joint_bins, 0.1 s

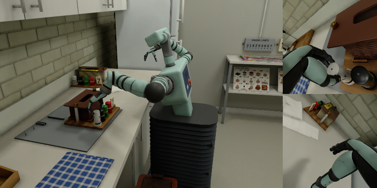R joints -30 83 88 133 137 -111 70, 326 -392 193, 0 0 -100, 100 0 0, 81, tips 13 -10 103, 18 89 104, 3 90 105. L joints 115 127 -92 136 100 -97 112, 400 453 108, 3 -1 -100, -69 -73 -1, 29, tips 13 -19 104, 20 -60 105, 5 -60 105. Torso joints 146. Base. Camera -150 1392 640, 28 -88 -38, -95 -30 -1

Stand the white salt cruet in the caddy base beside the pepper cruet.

128 128 128 128 128 128 128 255 128 128 128 128 128 128 128 128 128 127 128 127 129 126 129 128 42 128 127 127 127 129 128 128 129 128 128 128 128 128
